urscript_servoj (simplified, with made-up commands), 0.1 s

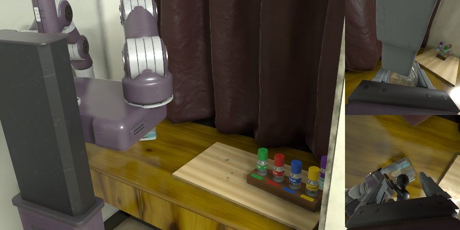R joints -36 55 12 73 0 39 -160, 458 96 199, 0 -1 -100, 27 -96 1, 88. L joints 15 62 72 39 -75 -80 -173, 466 81 136, 51 -85 -15, -85 -52 0, 55. Torso joints 830. Base. Camera -734 -704 770, 79 44 -42, 46 -88 -6
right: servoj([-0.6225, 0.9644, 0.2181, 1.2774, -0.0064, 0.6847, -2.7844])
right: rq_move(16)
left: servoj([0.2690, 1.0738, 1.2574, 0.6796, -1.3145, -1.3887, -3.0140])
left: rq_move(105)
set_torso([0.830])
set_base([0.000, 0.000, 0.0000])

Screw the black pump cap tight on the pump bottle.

right: servoj([-0.6211, 0.9637, 0.2185, 1.2786, -0.0067, 0.6853, -2.7855])
right: rq_move(125)
left: servoj([0.2690, 1.0730, 1.2579, 0.6800, -1.3144, -1.3888, -3.0143])
left: rq_move(130)
set_base([0.000, 0.000, 0.0001])
